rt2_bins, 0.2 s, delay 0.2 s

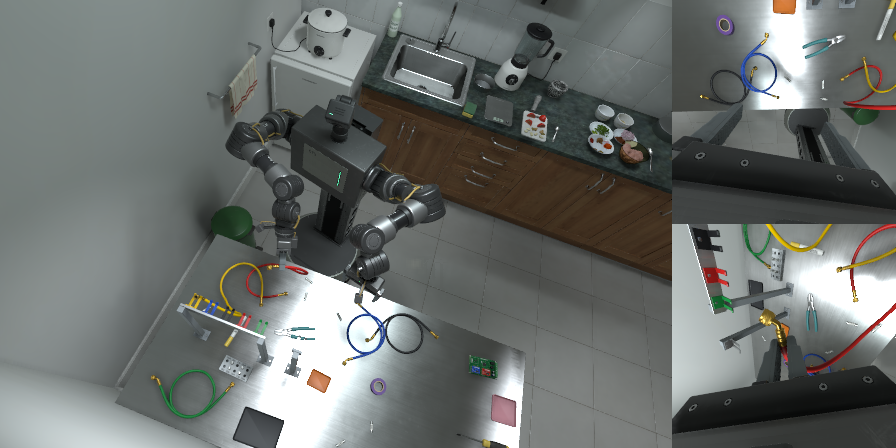R 584 137 375, 53 33 -78, -62 -49 -62, 10. L 508 404 428, 0 0 -100, 0 -100 0, 110. Base. Camera 971 449 1575, -46 -19 -87, -56 82 12

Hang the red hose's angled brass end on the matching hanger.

0 147 139 131 114 98 162 254 128 128 128 128 128 128 0 128 128 128
